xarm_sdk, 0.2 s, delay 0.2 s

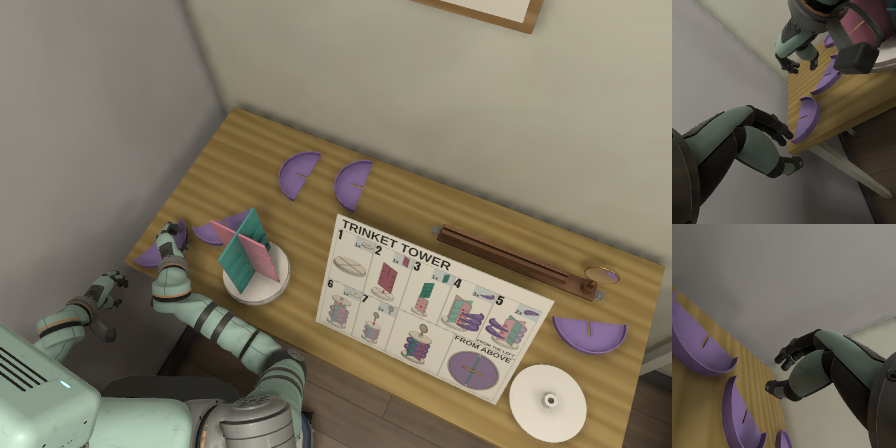R 501 61 115, 61 -9 -78, 71 50 50, 25, tips 12 21 104, 20 58 105, 5 58 105. L 367 184 106, 21 0 -98, -97 9 -21, 26, tips 13 -20 104, 20 -59 105, 5 -59 105. Base. Camera -21 -401 1222, 45 7 -89, 3 -100 -6
right.set_servo_cartesian([501.3, 60.6, 114.9, 147.4, 21.6, 111.8])
right.set_gripper_position(260)
right.move_thumb(12.4, 20.8, 104.4)
right.move_index(20.4, 58.1, 105.0)
right.move_middle(5.5, 57.9, 105.3)
left.set_servo_cartesian([366.7, 183.9, 105.6, -167.6, 0.8, -95.0])
left.set_gripper_position(273)
left.move_thumb(13.0, -20.2, 104.2)
left.move_index(20.3, -58.5, 105.2)
left.move_middle(5.4, -58.9, 105.4)
base.move(0.0, 0.0, 0.0)

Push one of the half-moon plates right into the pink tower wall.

right.set_servo_cartesian([519.9, 30.4, 81.6, 157.8, 18.1, 100.9])
right.set_gripper_position(259)
right.move_index(20.0, 58.3, 105.5)
left.set_servo_cartesian([366.9, 183.7, 105.5, -167.6, 0.8, -95.0])
left.set_gripper_position(270)
left.move_thumb(12.9, -20.1, 104.2)
left.move_index(20.3, -59.1, 105.2)
base.move(0.0, 0.1, 0.0)
